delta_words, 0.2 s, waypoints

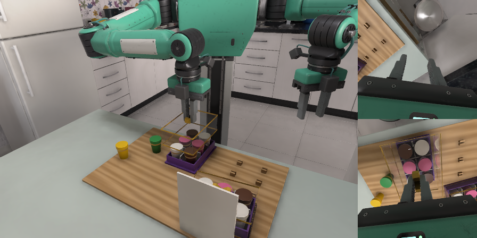R 20 321 607, 2 100 2, 83 -1 -55, 12. L 345 299 567, 0 100 -1, 99 0 16, 45. Base. Camera 469, -2 47 88, 100 4 0

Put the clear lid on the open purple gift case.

R right 1 down 1 away 2 ccw 2 close 5 L right 0 B500500500
